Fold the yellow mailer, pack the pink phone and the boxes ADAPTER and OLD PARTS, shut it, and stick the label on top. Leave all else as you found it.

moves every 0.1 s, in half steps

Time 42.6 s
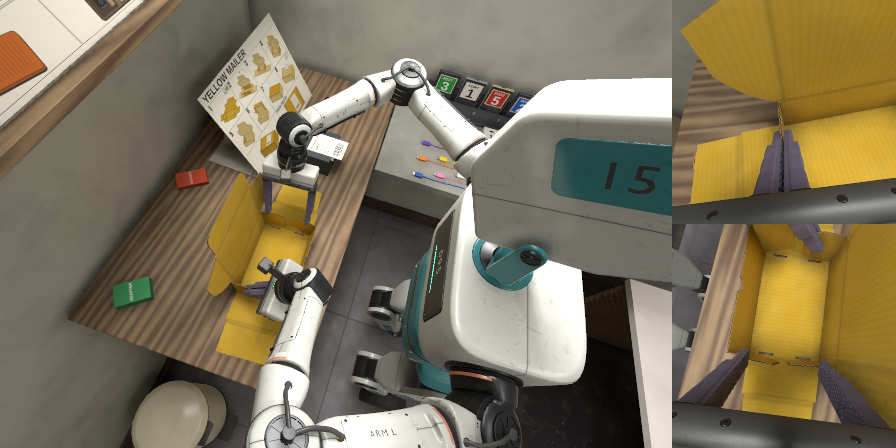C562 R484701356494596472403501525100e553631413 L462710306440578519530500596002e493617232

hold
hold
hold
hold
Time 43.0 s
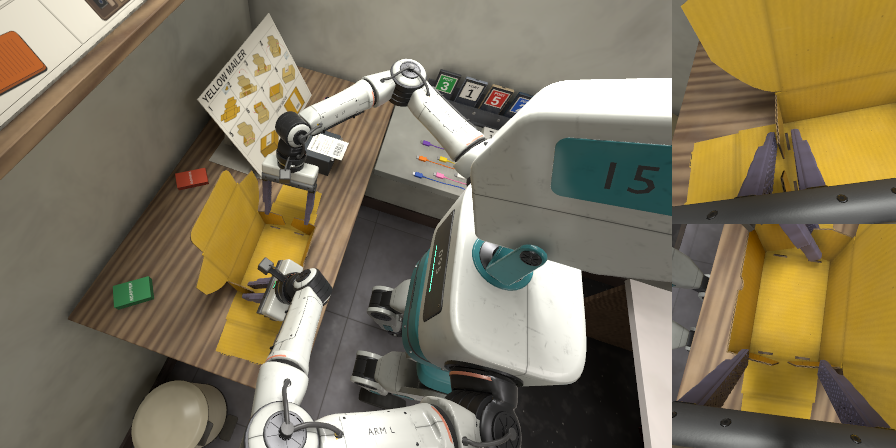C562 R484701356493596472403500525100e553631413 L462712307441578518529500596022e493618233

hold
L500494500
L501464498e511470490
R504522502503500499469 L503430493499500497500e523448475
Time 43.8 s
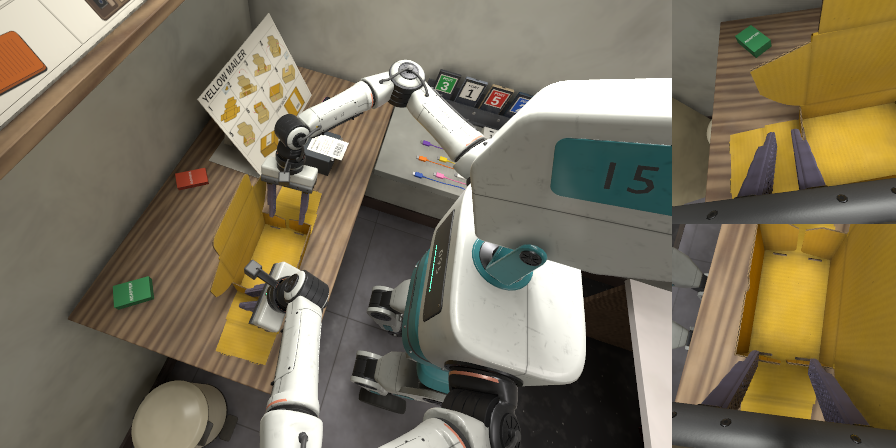C562 R484702356494596473403500525069e552632413 L464696294451586515529500596022e501607215

R499512493 L483512389487496461500
L481518388487496461500e515544425
L485538398488496459500
L487560414488496459500
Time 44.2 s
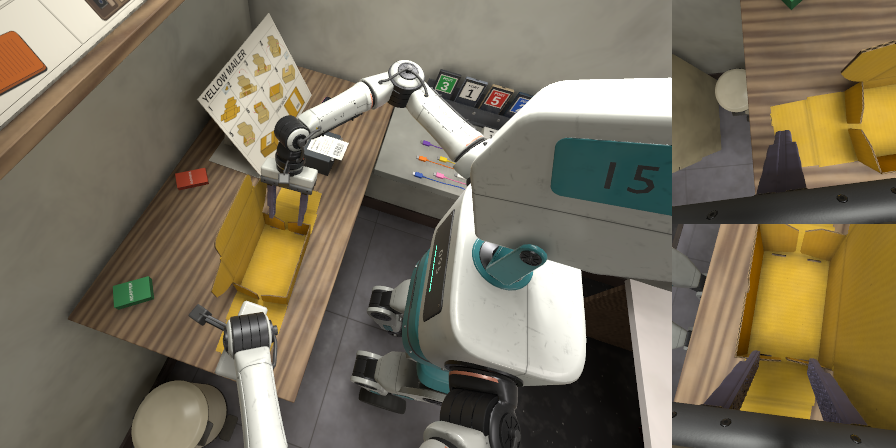C562 R484702355493596473403500525070e552632412 L461700270479598507526499597000e504615199

L491586447487498465500
L496600476491498472500
L498580495494498484500
L499546506
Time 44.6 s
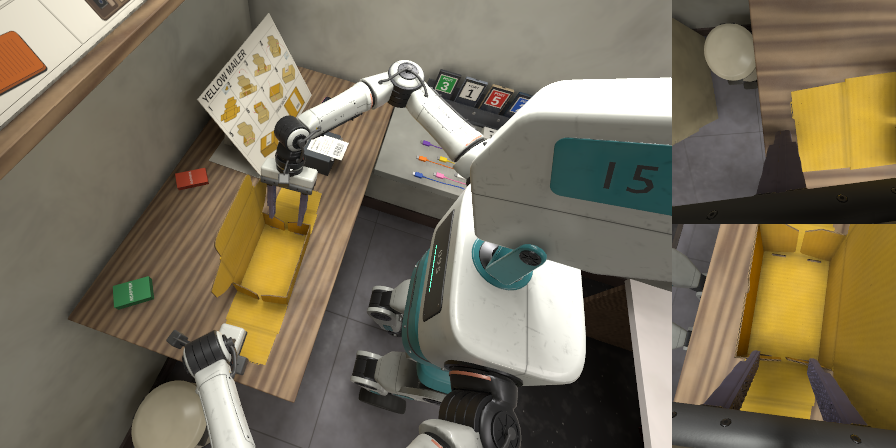C562 R483702355493596473403500525069e552632412 L460718263501600501524499597000e498624204

L502518514
R503512497 L503504517
L503504517
hold
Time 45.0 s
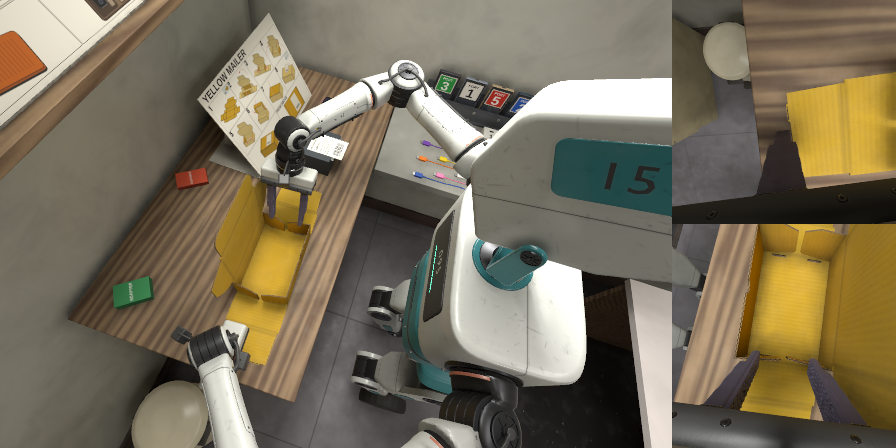C562 R483702355493596473403500525069e552632412 L461720265500600499524501597000e497625206

hold
hold
R503512499 L501498507
L501494507
L501486507
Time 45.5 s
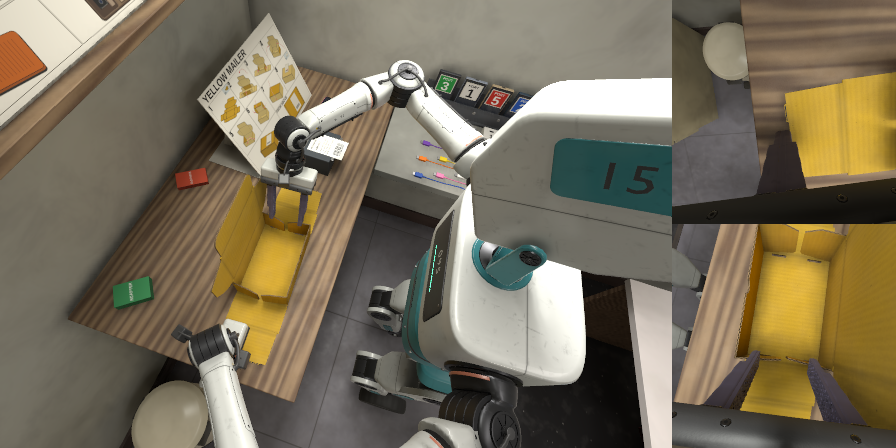C562 R483702355493596473403500525069e552632412 L461719265500600499524501597000e497625206

L502480510
L501476512
L502474514
L503468517e504480506
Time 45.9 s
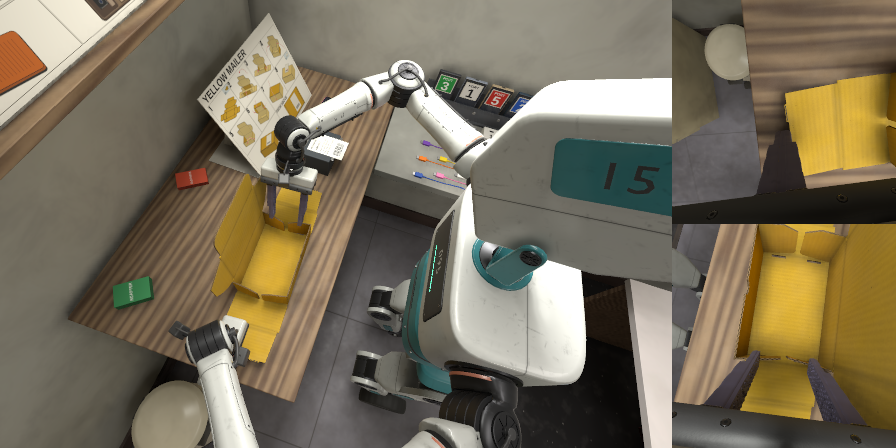C562 R483702355493596473403500525069e552632412 L461714266500600499524501597000e498623206

L504462520
L505458527
L507456532
L509458537
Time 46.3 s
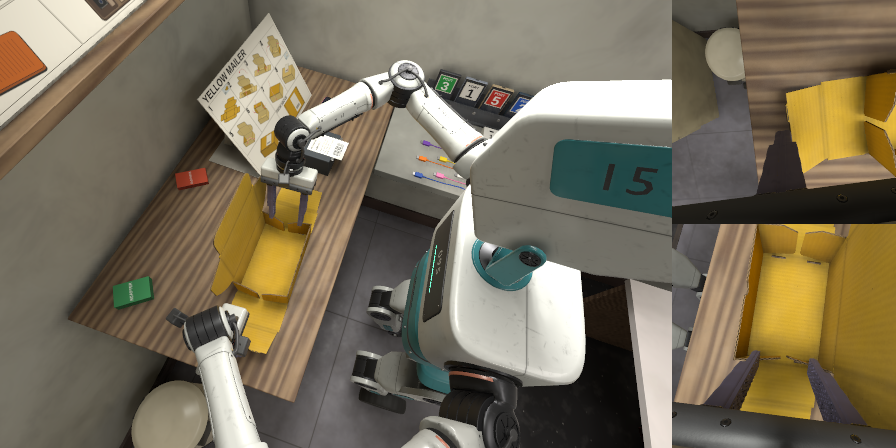C562 R483702355493596473403500525069e552632412 L462705270500600499524501597000e498618208

L510462540
L510468540
L510476540
L508484539
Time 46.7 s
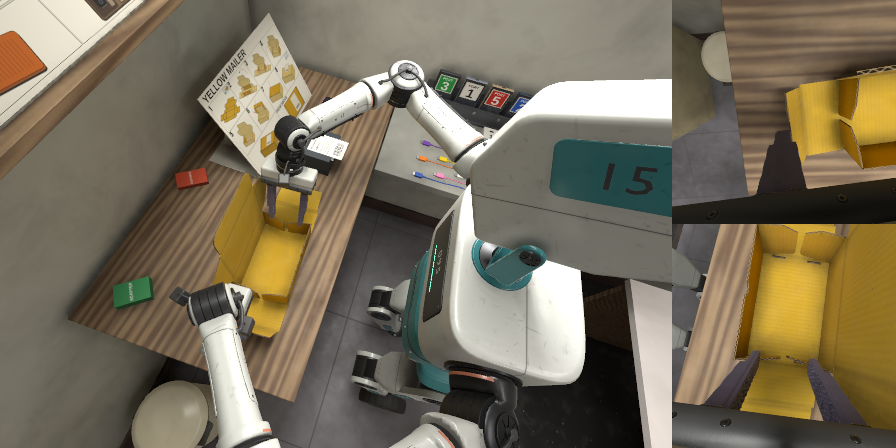C562 R483702355493596473403500525069e552632412 L464699279500600500524500597000e498615213

L506492529
L494498484
L482504439500500500540
L476520409500500500540e519514436
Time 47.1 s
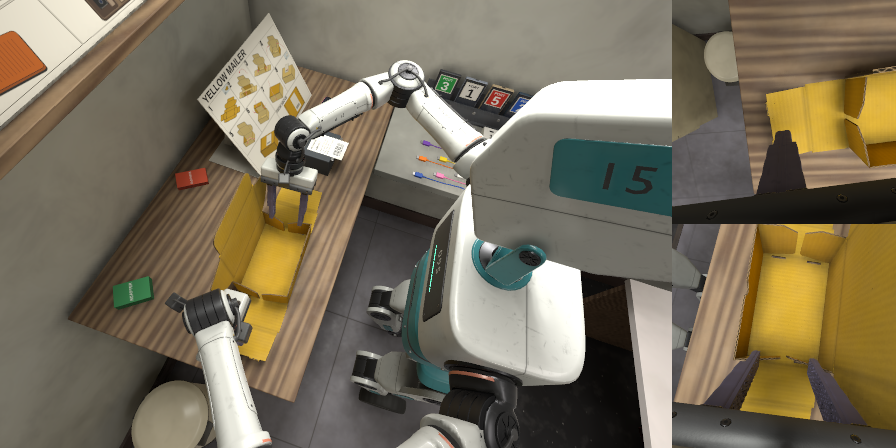C562 R483702355493596473403500525069e552632412 L462699272500600500524500597000e499615210

L475540407500500500540e520520437
L480558425500502500540
L487564448500502500540
L493542472498500499536
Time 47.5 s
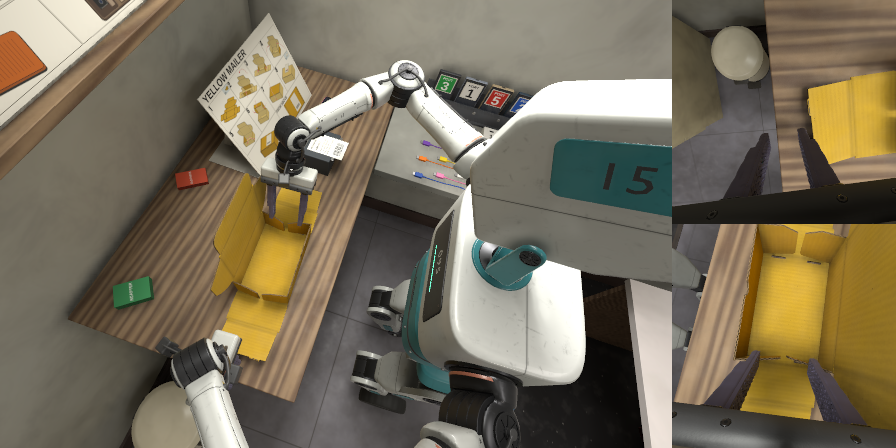C562 R483702355493596473403500525069e552632412 L459710258500600500525500597040e502621200

hold
hold
hold
hold
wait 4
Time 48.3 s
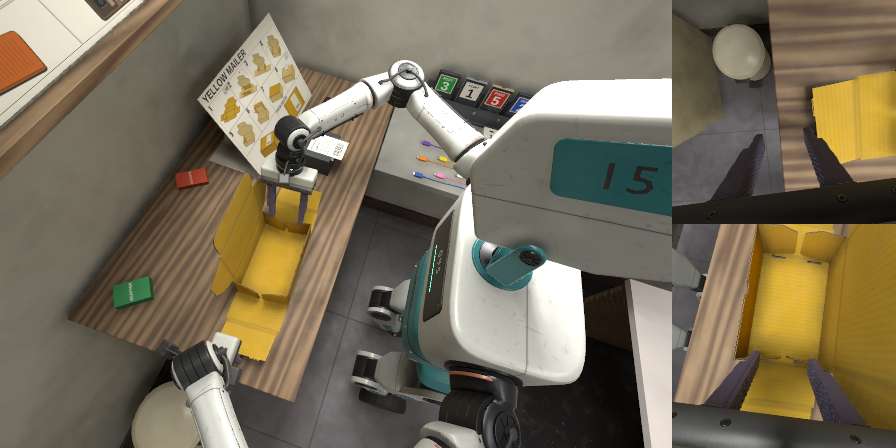C562 R483702355493596473403500525069e552632412 L459711257500600500525500597057e501622200

L500500500
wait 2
R505512498500500500494 L501532507
R508512497 L502556514
L504532520e491524505
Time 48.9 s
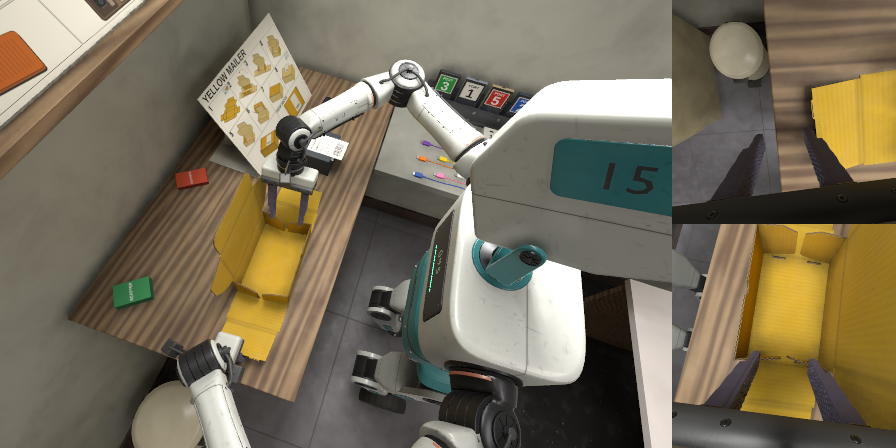C562 R484702355493596473403500525064e552632413 L459717259500600499525500597057e500624201

L506490520e497508501
L506464525502500501500
L507458532504500500500
L510462540515500496500
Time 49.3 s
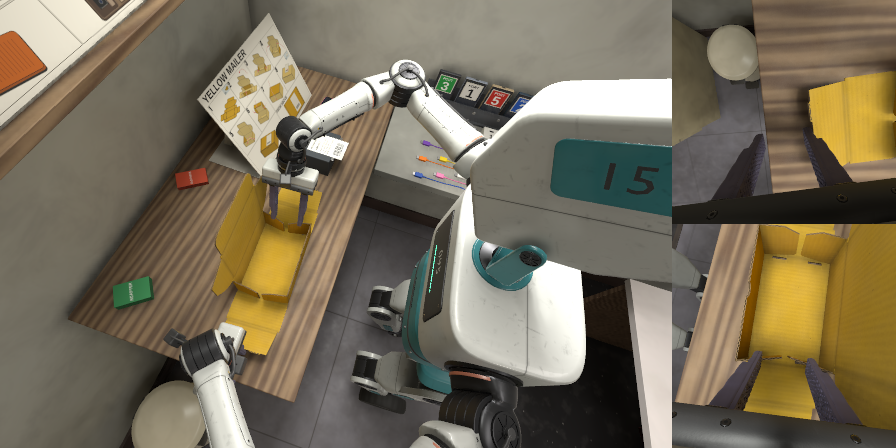C562 R484702355493596473403500525063e552632413 L460713262500600500524500597055e500624202

L513472543528500493500
L513482548543500489500
L514488551553500489500
L511494547558496494500
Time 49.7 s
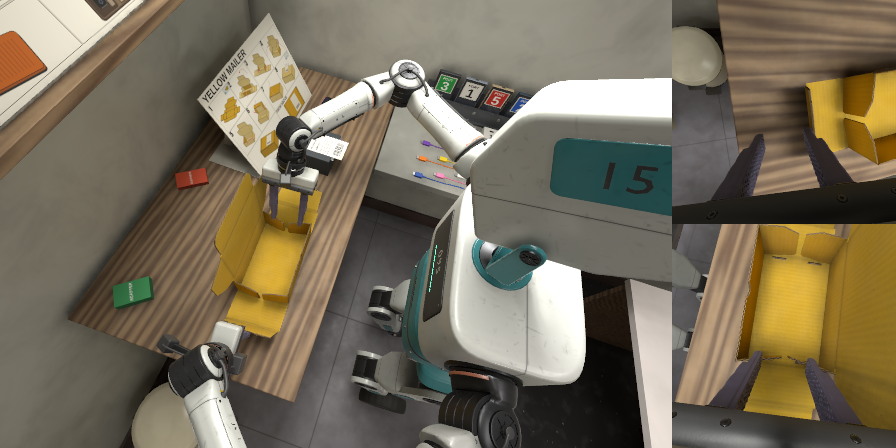C562 R484702355493596473403500525063e552632413 L463707273506595530524470592056e503629194

L510494544558494498500
L510490544553492500500
L511484547543490502500
L512480550525490507500
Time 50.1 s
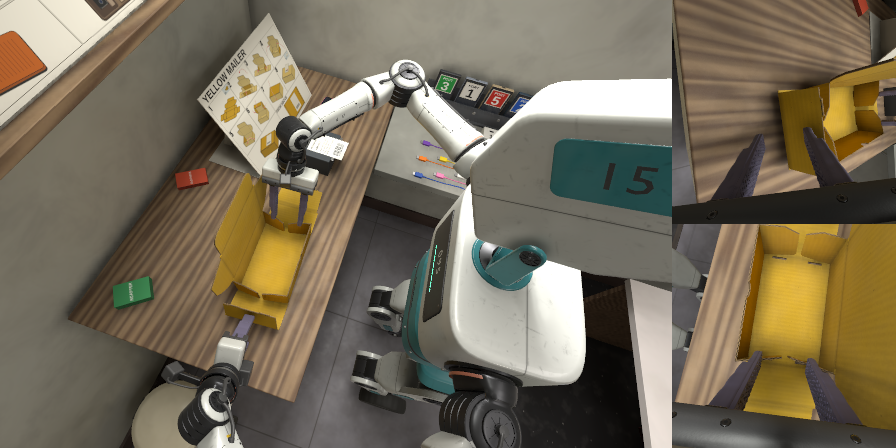C562 R484702355493596473403500525063e552632413 L466705283503577564519437575056e511638183

L511480552512488512500
L507480552505490513500e494480508
L504484548502492510500
L505492551503492508500
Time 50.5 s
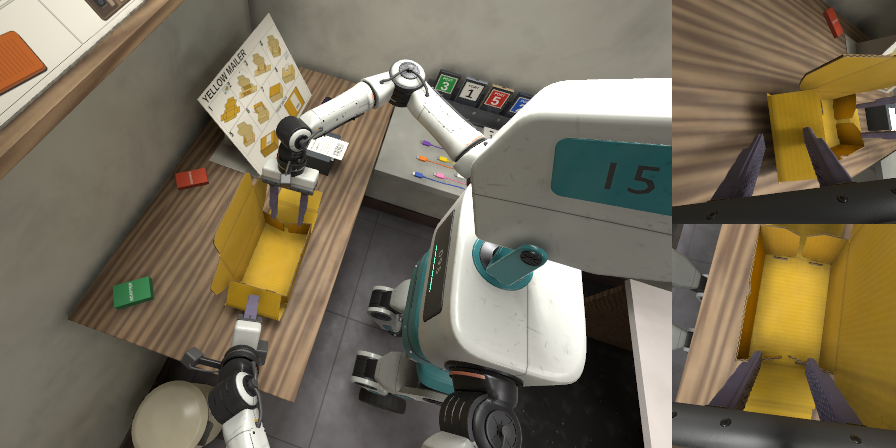C562 R484702355493596473403500525064e552632413 L467700294491573568519434573056e510635184

L509502553503490508500
L512508554502492510500
L515512553498494510500
L516514547481494513500
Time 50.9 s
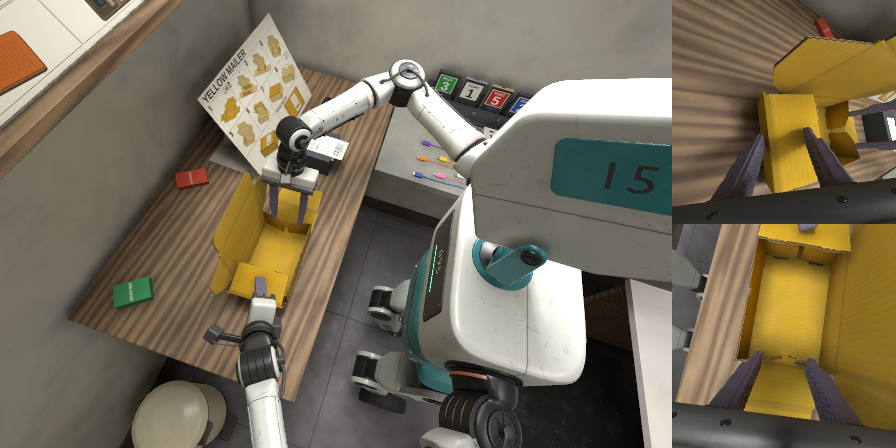C562 R484702355493596473403500525063e552632413 L470701305482571568519435573057e505631191

L511512538461494517500e455444592
L504512524451494521500e459438613
L498514508447494524500e469440614
L497514501448496527500e480448625
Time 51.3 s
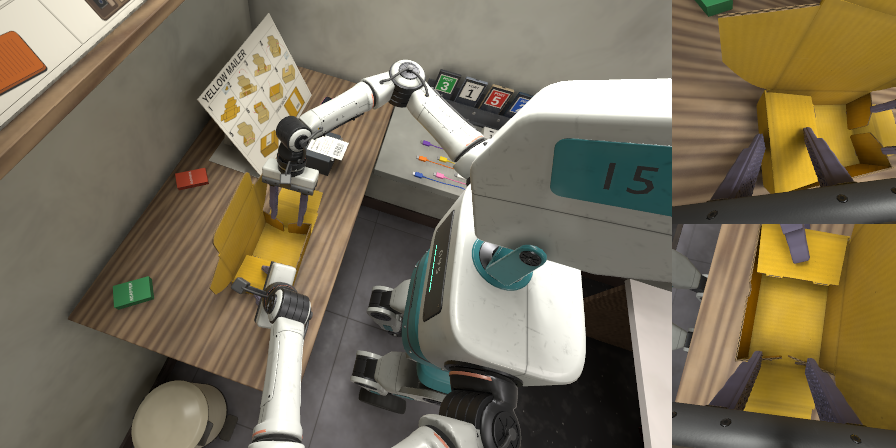C562 R484702355493596473403500525063e552632413 L472704311467585540524466591057e496619214

L495514497451496524500e489458618
L497508497469498514500
hold
hold
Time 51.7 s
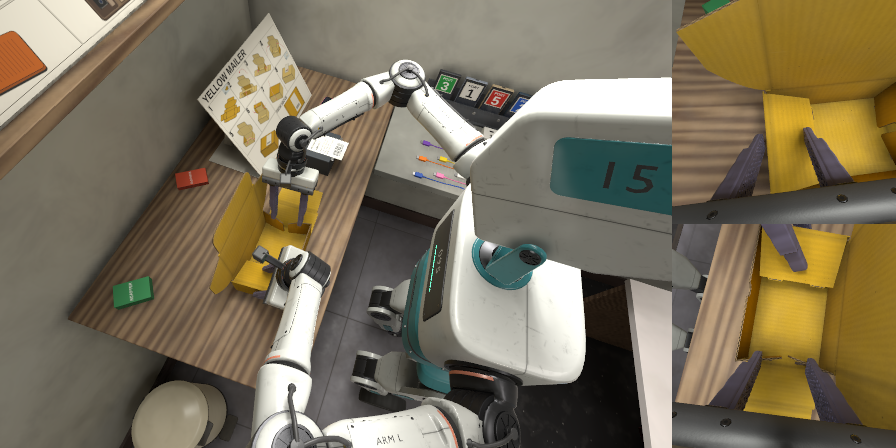C562 R484702355493596473403500525063e552632413 L471705310456588519525492597057e495613230

hold
L498520495492498512489
L496536489486498526479
L495538482488500532500
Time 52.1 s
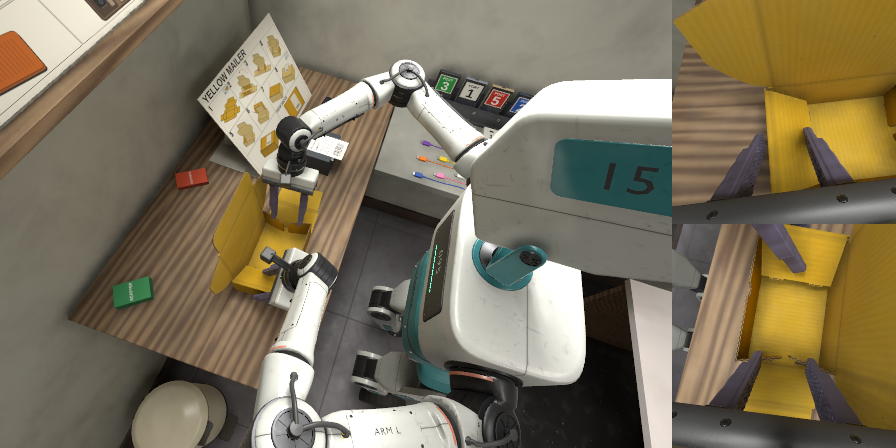C562 R484702355492596473403500525063e552632413 L471709309448584514524498597056e494614236

R503512499501498498500 L491530476488502530500
L493516481493500519500
hold
hold
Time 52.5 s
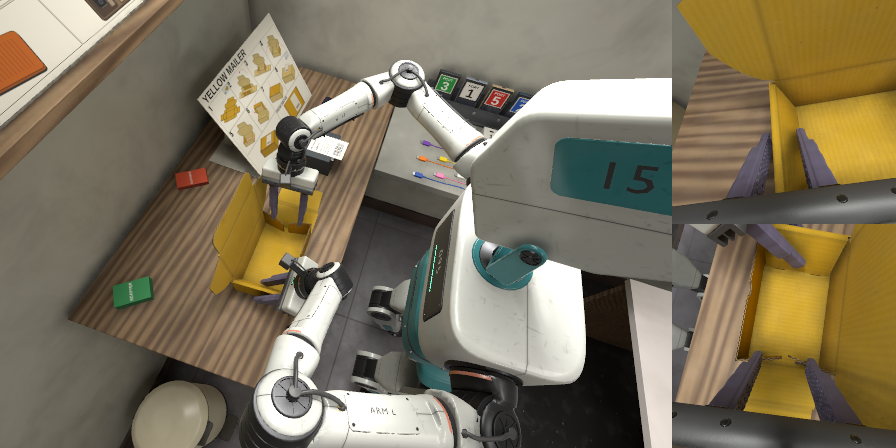C562 R484702354493596473403500525063e552632413 L470712306436576512525506597037e493617241

L498506495496500498463
hold
hold
hold
hold
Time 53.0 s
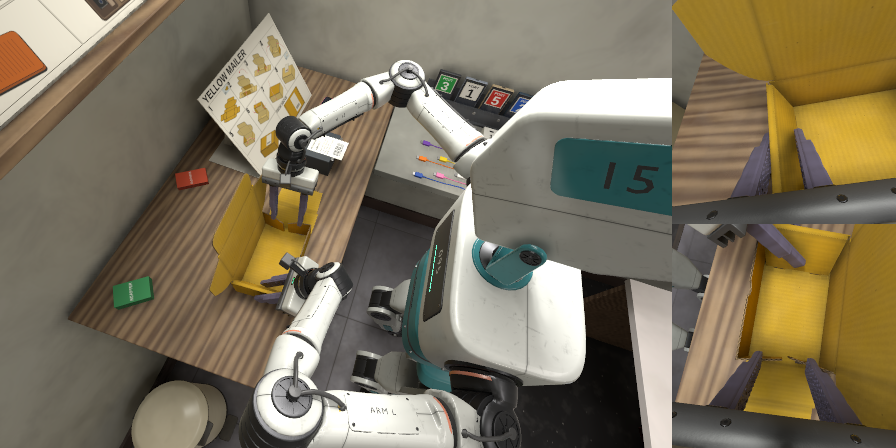C562 R484702354493596473403500525063e552632413 L470712307436576512525506597027e493617241

hold
hold
L497506497
L497508497
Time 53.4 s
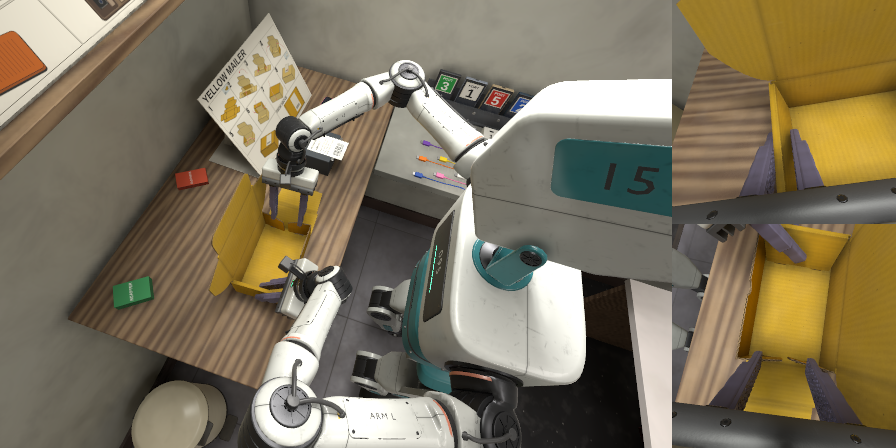C562 R484702354493596473403500525063e552632413 L470712306436576514526504597020e493617239

L496516498
L496524498e499506526
hold
L499522502
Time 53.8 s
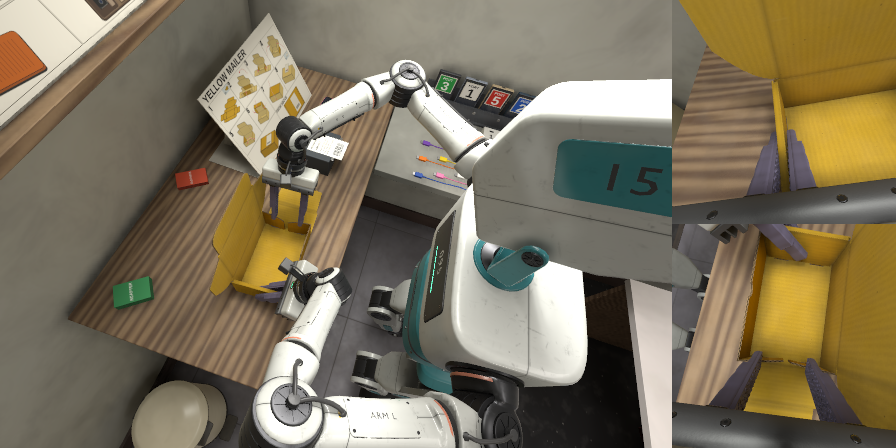C562 R484702354493596473403500524063e552632413 L470713305436576514525504597010e493617240

hold
hold
hold
R501500503
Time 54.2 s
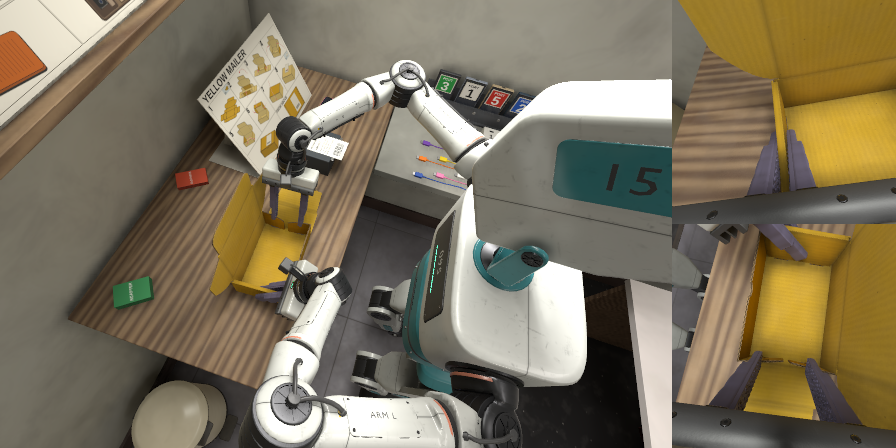C562 R484702354493596473403500524063e552632413 L470713305436576513525504597010e493617240

R500484500501496503460
R496466480500480520460
R493456459498462537460
R486464445500454544500 L500516500
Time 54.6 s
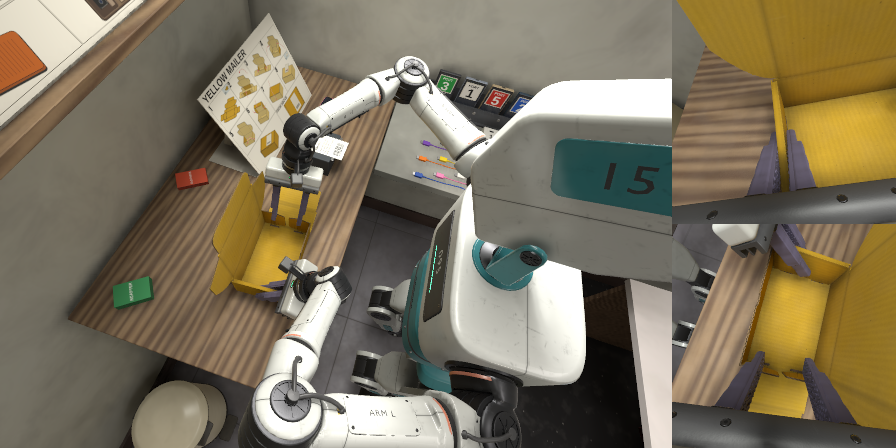C562 R484695350483594471402486510045e555630415 L470713306436576513525504597010e493617240

R476476438499452546460
R470488436497452545476e503510503
R468494437498450543500
R467498438504444539500
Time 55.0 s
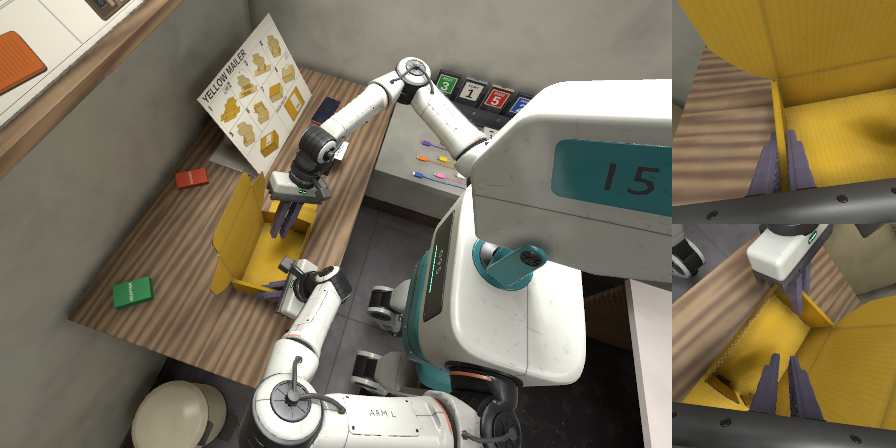C562 R478692336465585461415453475003e555632415 L470713306436576513525504597010e493617240

R466500436508436535500
R465504438512434532500
R465508438512434532500
R464514439512434532500
